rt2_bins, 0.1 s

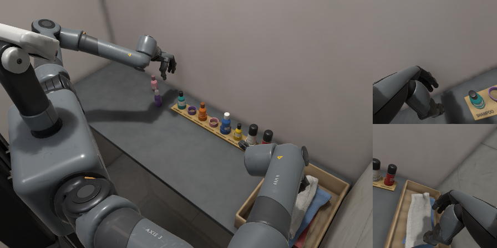R 567 -259 207, -1 -2 -100, 99 -11 -1, 58, tips 17 9 124, 27 84 125, 6 84 125, -16 84 121. L 528 457 173, 0 1 -100, -83 -56 0, 41, tips 17 -18 124, 26 -75 125, 6 -76 125, -15 -75 121. Base. Camera 150 -534 933, 29 63 -72, 89 -46 -4

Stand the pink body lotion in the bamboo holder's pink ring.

0 128 128 128 128 128 128 101 128 128 128 128 128 128 128 128 128 128 128 128 125 139 127 129 128 132 146 128 128 128 128 128 128 128 128 128 128 128 128 128 128 128
